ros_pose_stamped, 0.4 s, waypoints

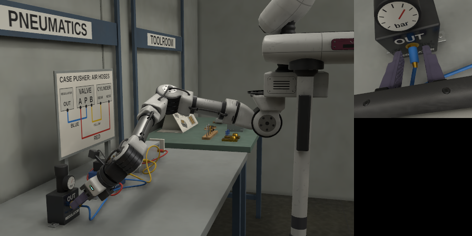R 752 434 60, 76 1 -65, 0 -100 -1, 31. Base. Camera 131 1395 468, 30 -94 -14, -95 -30 -1
pose: {position: {x: 0.7522, y: 0.4335, z: 0.0595}, orientation: {x: -0.907, y: 0.004, z: -0.421, w: 0.005}}
gripper: {position: 0.0305}
base: {forward: 0.0000, left: 0.0000, turn_left: 0.000}

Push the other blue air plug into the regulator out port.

pose: {position: {x: 0.7272, y: 0.4204, z: 0.1041}, orientation: {x: -0.907, y: 0.005, z: -0.420, w: 0.004}}
base: {forward: -0.0005, left: -0.0003, turn_left: 0.000}
